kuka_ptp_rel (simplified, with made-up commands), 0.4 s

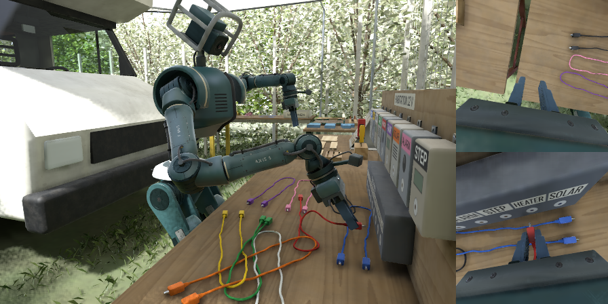R joints 28 42 -19 92 39 -75 17, 571 -365 64, 53 -1 -85, -2 -100 0, 14. L joints 27 101 -19 130 96 -80 35, 339 373 226, 20 -1 -98, -2 -100 0, 28. Torso joints 396. Base. Camera 530 -1119 368, -33 93 -18, 94 33 -2

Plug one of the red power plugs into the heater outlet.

R: PTP_REL {A1 0.99, A2 -0.19, A3 0.09, A4 -1.51, A5 0.34, A6 0.60, A7 -0.96}
R: GRIP(0.0)
